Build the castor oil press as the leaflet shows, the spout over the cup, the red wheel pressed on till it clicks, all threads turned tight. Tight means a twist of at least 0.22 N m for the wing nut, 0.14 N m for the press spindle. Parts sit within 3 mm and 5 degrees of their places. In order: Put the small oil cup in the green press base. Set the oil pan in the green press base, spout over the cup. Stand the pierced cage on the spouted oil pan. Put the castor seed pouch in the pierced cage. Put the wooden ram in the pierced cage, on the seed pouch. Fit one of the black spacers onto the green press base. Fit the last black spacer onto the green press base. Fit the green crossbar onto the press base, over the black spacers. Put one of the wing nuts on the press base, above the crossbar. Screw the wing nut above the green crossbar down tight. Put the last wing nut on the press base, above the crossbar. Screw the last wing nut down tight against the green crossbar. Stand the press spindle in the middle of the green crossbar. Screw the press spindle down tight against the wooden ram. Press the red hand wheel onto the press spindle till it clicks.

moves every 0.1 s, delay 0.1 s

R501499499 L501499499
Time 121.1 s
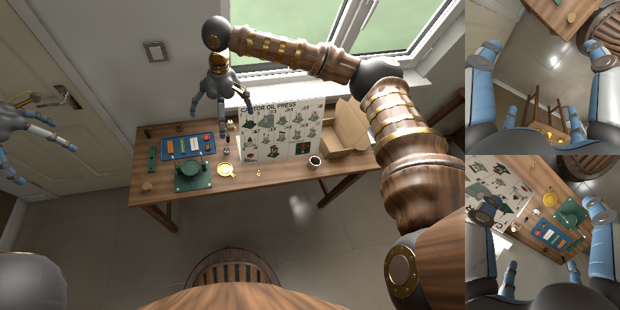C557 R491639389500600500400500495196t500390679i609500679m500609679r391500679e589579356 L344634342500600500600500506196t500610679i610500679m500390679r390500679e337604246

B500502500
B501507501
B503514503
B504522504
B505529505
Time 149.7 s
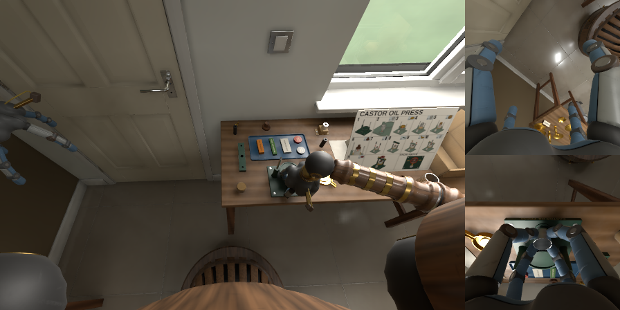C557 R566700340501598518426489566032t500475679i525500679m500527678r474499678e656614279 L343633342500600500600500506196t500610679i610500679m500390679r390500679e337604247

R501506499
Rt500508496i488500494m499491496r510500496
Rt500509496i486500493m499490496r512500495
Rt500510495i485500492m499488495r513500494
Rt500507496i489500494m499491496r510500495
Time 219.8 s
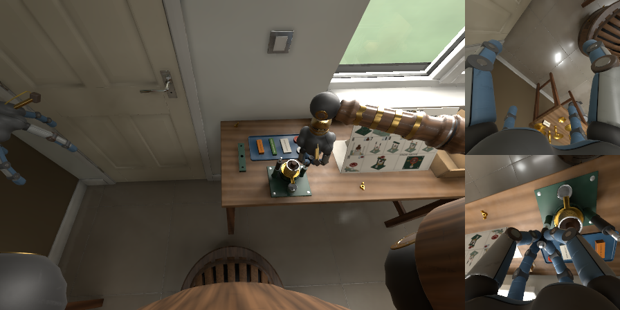C557 R580676359517598497447512584015t500483679i518500679m501517679r484500679e655588305 L343634342500600500600500506196t500610679i610500679m500390679r390500679e337604247

R500509499
R501504499
R501501499
hold
hold
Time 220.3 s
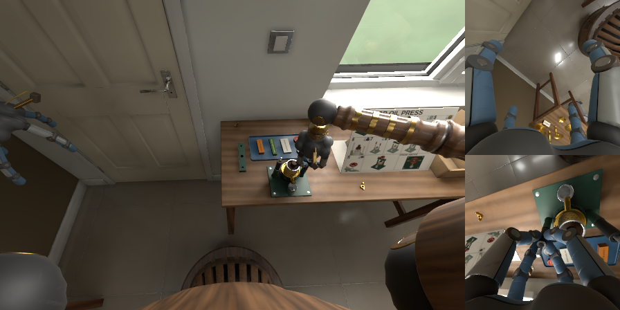C557 R580679359517598497447511584015t500483679i517500679m501517679r484500679e654590305 L343634342500600500600500506196t500610679i610500679m500390679r390500679e337604247

Rt500507496i488501493m500489494r512498493
Rt500502499i496500498m500496498r504499498
Rt500499500i501500500m500501500r499500500
Rt500499500i501500500m500501500r499500500
Rt500498500i502500500m500502500r499500500
Rt500498500i502500500m500502500r498500500
Rt500495500i506500500m500506500r493500500
Rt500494500i506500500m500506500r492500499
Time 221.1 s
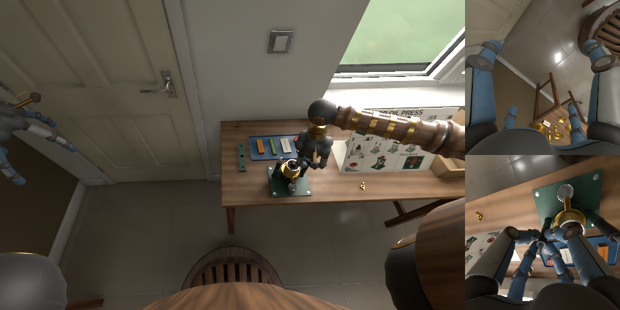C557 R580679359517598497447511584021t500480679i520499679m500520679r481500680e654590305 L343634342500600500600500506196t500610679i610500679m500390679r390500679e337604247

Rr494500499
hold
Rr499500500
Ri500501500
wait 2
R500485499t500495500i505500500m500506500r495500500
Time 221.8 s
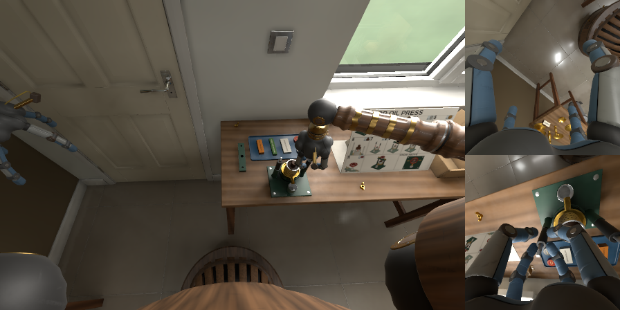C557 R580679359517598497447511584032t500474679i526500679m500526679r474500679e654590305 L343634342500600500600500506196t500610679i610500679m500390679r390500679e337604247

R498470500500499499500t500489500i511500500m500511500r489500500
R493460502499497497500t500485500i516500500m500516500r485500500
R484457505499496496500t500485500i516500500m500516500r485500500e487474529
R470464510499496496500e475480541
R457476515499496496500r494500500e463475553
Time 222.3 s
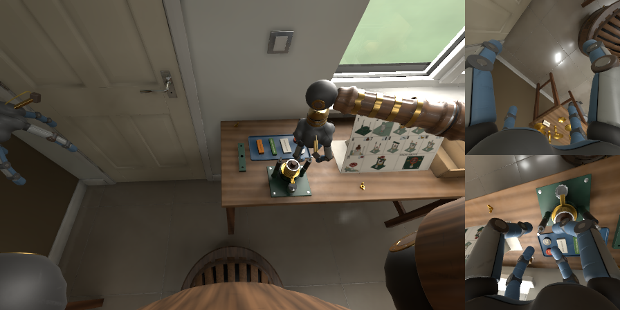C557 R573660362522598498443515581069t500455679i544500679m500544679r457500679e649580316 L343634342500600500600500506196t500610679i610500679m500390679r390500679e336604247

R451491517499496495500e453475558
R449501518499496495500e448489553
R449510517500496496500e446505545
R450514516500495497500e445509539
R452517516500495497500e444511534
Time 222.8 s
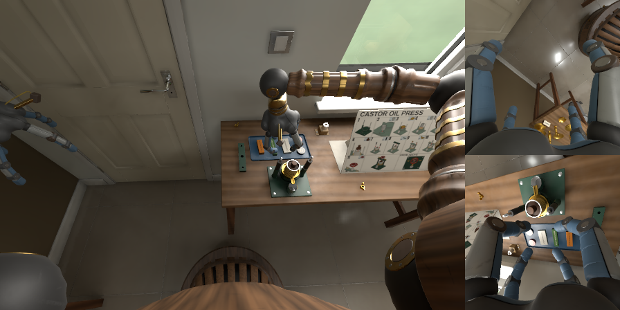C557 R545661371531595498438522576073t500454679i546500679m500546679r454500679e622575342 L343634342500600500600500506196t500610679i610500679m500390679r390500679e337604246

R452519516500496496500e443512530
R453520516500496496500e441513526
R454520516501495497500e445513520
R459520514501496497500e448513515
R466520511500497497500e453512511
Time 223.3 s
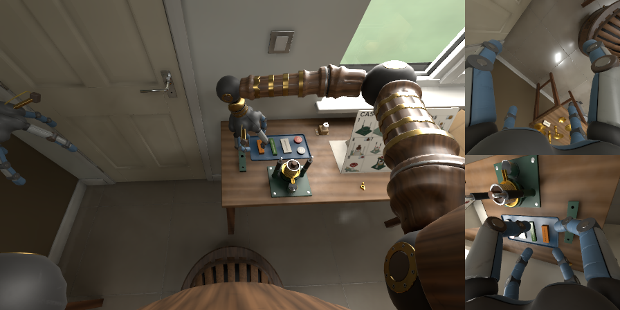C557 R520672380539592499435528571073t500454679i546500679m500546679r454500679e591582355 L343634342500600500600500506196t500610679i610500679m500390679r390500679e337604246

R476521507500497498500
R485522504
R494519502501498501500
R500515500501499501500
R502508499
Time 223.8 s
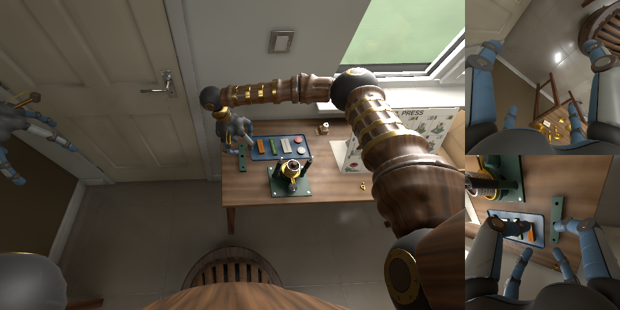C557 R512683383541591500433530569073t500454679i546500679m500546679r454500679e580588357 L344633342500600500600500505196t500610679i610500679m500390679r390500679e337604246

hold
hold
hold
R501513499
R501526499501500500500e492513498
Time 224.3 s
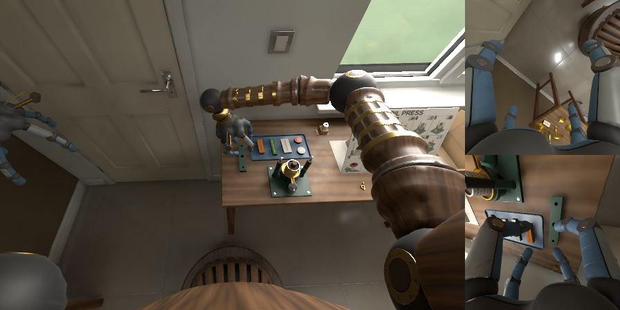C557 R512686383541591501433529569073t500454679i546500679m500546679r454500679e580589356 L343634342500600500600500506196t500610679i610500679m500390679r390500679e337604246

R501532499e489514498
R501532500
R501529499
R501524498
R501518499
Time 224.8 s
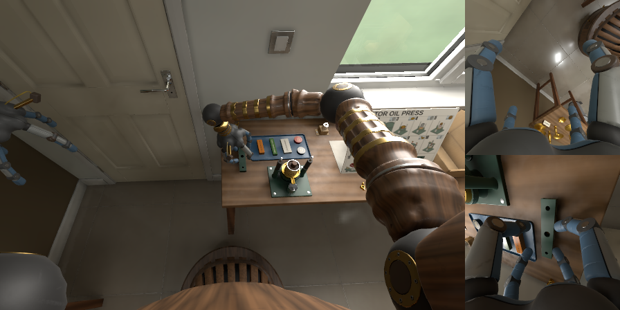C557 R512702383541591501434529569073t500454679i546500679m500546679r454500679e576598354 L344634342500600500600500506196t500610679i610500679m500390679r390500679e337604246

R501513498
R501506500
hold
Ri502502501
Ri503503501
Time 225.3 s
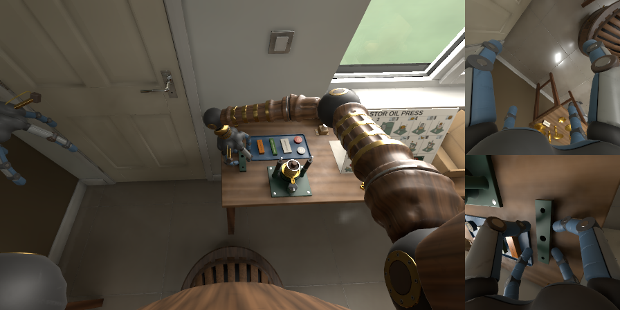C557 R512705384540592501433528569070t500454679i544498678m499544678r454500679e576600354 L344634342500600500600500505196t500610679i610500679m500390679r390500679e337604247

R503503499t500503500i500502501m501500501r502500500
R503505499t500505500i497502501m501498501r504500500
R504506499t500505500r504500500
R504506498t500505500i498502501m501498501r504500500
R504505498t500505500i498502502m502498502r504500501
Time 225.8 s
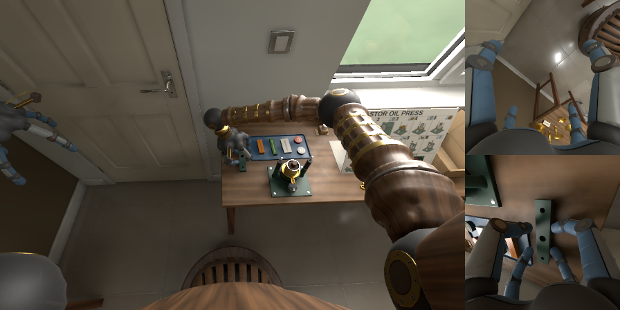C557 R512706384540592502433528569060t500460679i539498677m498539677r458500679e576600354 L344634342500600500600500506196t500610679i610500679m500390679r390500679e337604247

Rt500505500i499502502m502499502r504500500
Rt500505500i504502502m502504502r505500500
Rt500505500r506500500
Rt500505500r505500500
Rt500505500r505500500
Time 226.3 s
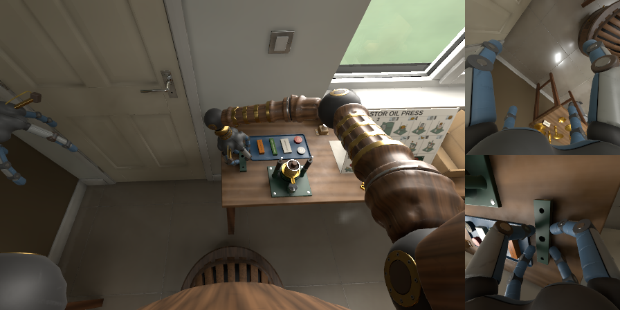C557 R512706384540592502433528569050t500468679i537498677m498537677r465500679e576600354 L344634342500600500600500505196t500610679i610500679m500390679r390500679e337604247

Rt500505500r506500500
Rt500505500r506500500
Rt500505500r506500500
Rt500505500r506500500
Rt500503500r506500500
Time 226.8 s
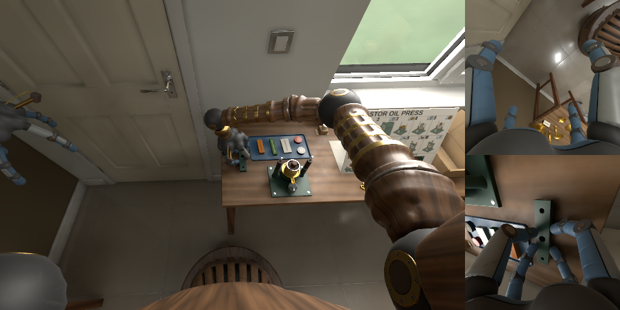C557 R512706384540592502433528569043t500475680i537498677m499538677r473500680e576600354 L344634342500600500600500506196t500610679i610500679m500390679r390500679e337604247

Rt500505497i497502499m501496499r507500496
Rt500510494i488502496m501488496r515500491
Rt500515491i481501492m501480492r522501486
Rr521502488
Ri484498494m498484494
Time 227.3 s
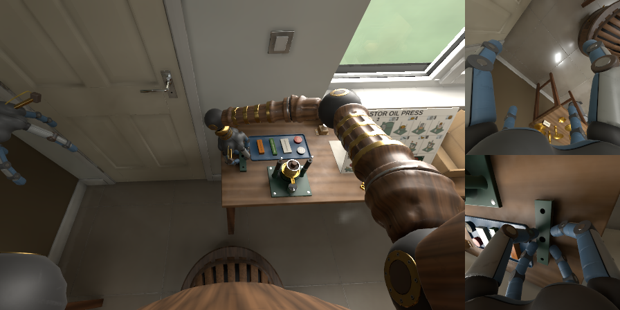C557 R513706383540592501433528569036t500477678i533504675m504532675r477495678e576600354 L344634342500600500600500505196t500610679i610500679m500390679r390500679e337604247

Rm496487495
hold
hold
R495501497
R490501494e487500502
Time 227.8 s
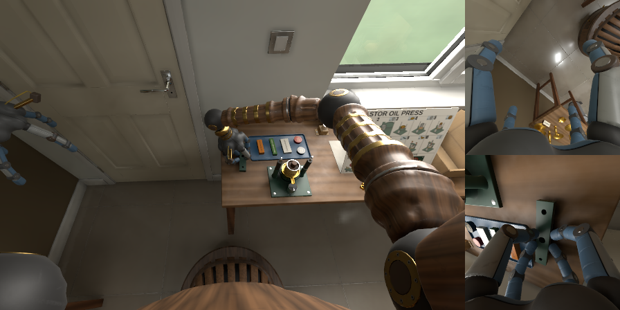C557 R512707383541591501433529569032t500477678i529507674m504528674r477493678e575601354 L343634342500600500600500506196t500610679i610500679m500390679r390500679e337604246

R487501493
R488500493
R491500494
hold
hold
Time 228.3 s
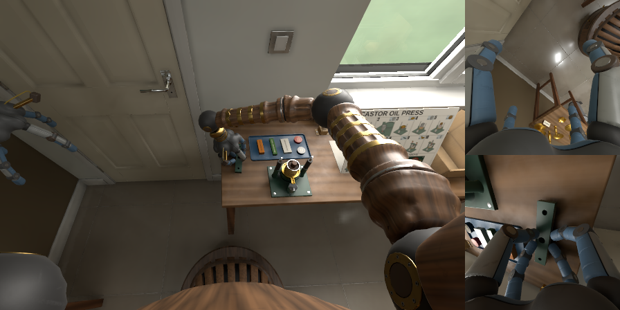C557 R508706381541591501433529569031t500477678i529508674m504528674r477493678e571600354 L343633342500600500600500506196t500610679i610500679m500390679r390500679e337604246

hold
Ri490493496m496491496r518504489
Rt500507495i495493498m496495498r512504492
Rt500492499i506493502m496506502r495504498
Rt500479501i515493504m496516504r480508501
Rt500477502i517493505m496518504r477508502
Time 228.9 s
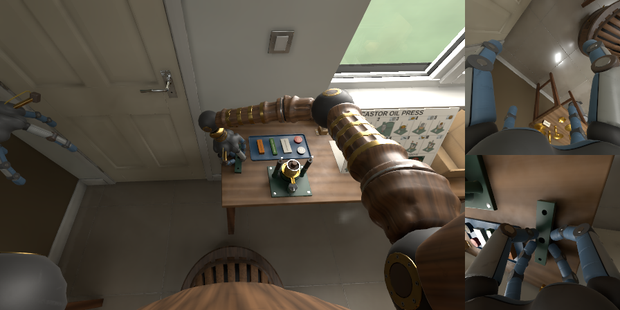C557 R507706381541591501433529569044t500469677i532504674m501532675r471495676e571601354 L343633342500600500600500505196t500610679i610500679m500390679r390500679e337604246

Ri518495505m499518504r480505502
Rt500495500i517497505m500516504r491501501
Ri517498505m500516504r498500501
Ri517499505m500515504
Ri517500505m501515504
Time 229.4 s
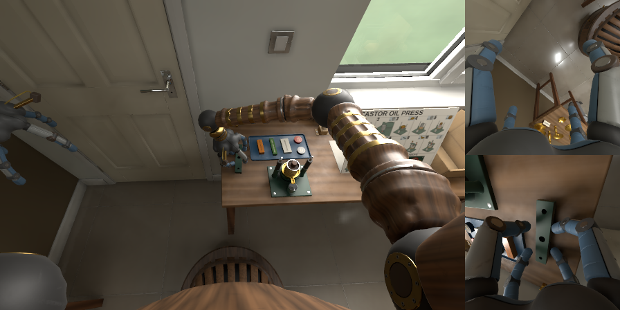C557 R507706382540591502433528569069t500454678i541498677m499542677r453500679e572600354 L343633342500600500600500506196t500610679i610500679m500390679r390500679e337604247

Ri517501505m501515505
Ri518501505m502515505
Ri518501505m502516505
R501504498i519502505
R501495498500499501500m502516505
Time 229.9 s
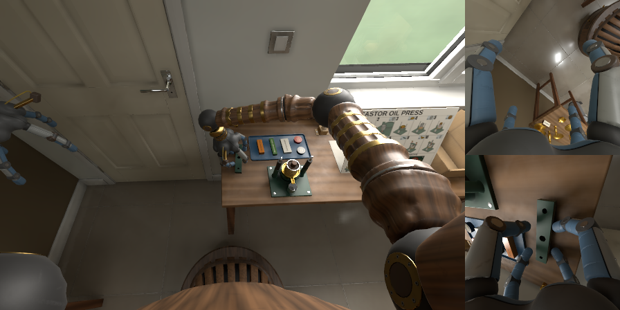C557 R507705382540592502433528569071t500454678i543498678m499544678r454500679e572600355 L343633342500600500600500506196t500610679i610500679m500390679r390500679e337604247

R502482498500499503500i519503505
R503471499500500508500i513503502m502510502
R503463499501500514500i494500498m500494498e540483498
R504461499501500517500i487499497m499489497e547484494
R504463499501500518500i487499497m499489497e549490489
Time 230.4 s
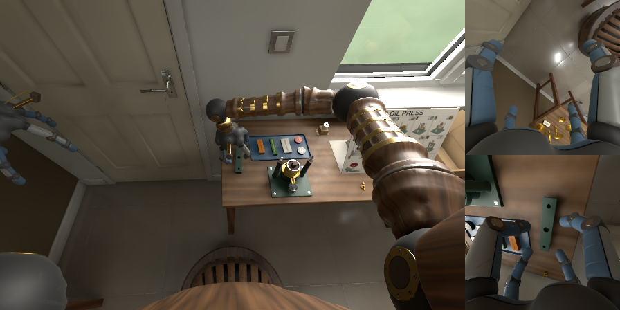C557 R508690381522598503428514568079t500454678i554500681m501553681r454500679e590593353 L344633342500600500600500506196t500610679i610500679m500390679r390500679e337604246

R503473499501500516500i492500498
R503484499500500512500i496500499m500497499
R502498499500500507500
R501508500500500502500m500499500
R500508499
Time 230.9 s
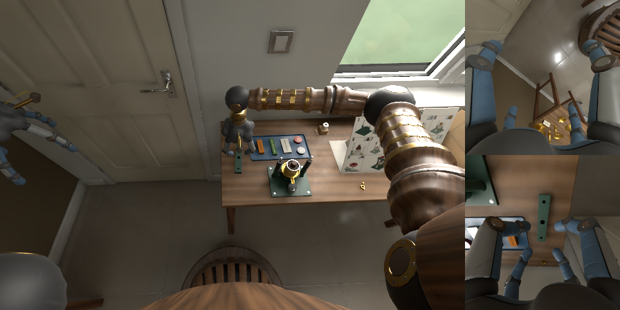C557 R507684381504600504427500568073t500454678i546500679m500547679r454500679e603594348 L343634342500600500600500506196t500610679i610500679m500390679r390500679e337604246

R501503499
hold
hold
R503512500500503501500
R504525500500505501500e498514496
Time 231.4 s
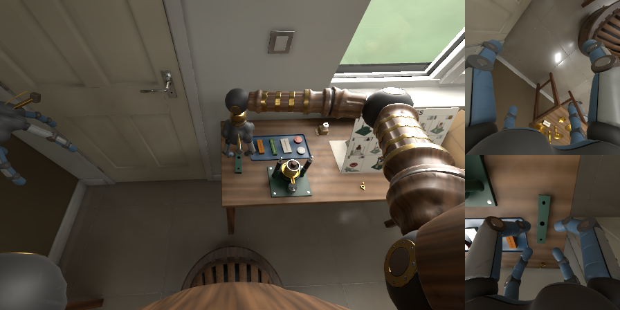C557 R508687381504600504428500570073t500454678i546500679m500546679r454500679e603596348 L343634342500600500600500506196t500610679i610500679m500390679r390500679e337604246

R504532500500505500500e495517496
R503532500500504500500e493517496
R502529499e493516496
R501524499e494513497
R501519498e495510498
